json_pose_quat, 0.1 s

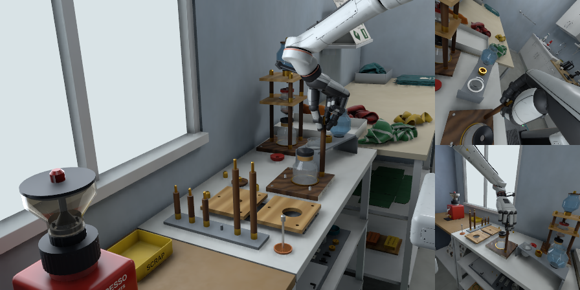R 516 -230 208, 1 -1 -100, -50 -86 0, 5, tips 20 54 176, 35 81 178, 8 79 176, -15 61 79, -31 60 72. Base. Camera 121 1099 593, 50 -81 -31, -86 -51 -5
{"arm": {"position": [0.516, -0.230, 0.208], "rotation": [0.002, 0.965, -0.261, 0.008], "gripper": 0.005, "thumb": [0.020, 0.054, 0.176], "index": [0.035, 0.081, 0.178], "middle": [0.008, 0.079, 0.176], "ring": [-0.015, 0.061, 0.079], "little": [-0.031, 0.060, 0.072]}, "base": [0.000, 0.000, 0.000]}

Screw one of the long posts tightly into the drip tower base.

{"arm": {"position": [0.517, -0.231, 0.209], "rotation": [0.000, 0.880, -0.475, 0.002], "gripper": 0.001, "thumb": [0.026, 0.077, 0.168], "index": [0.031, 0.066, 0.172], "middle": [0.008, 0.070, 0.172], "ring": [-0.015, 0.062, 0.079]}}
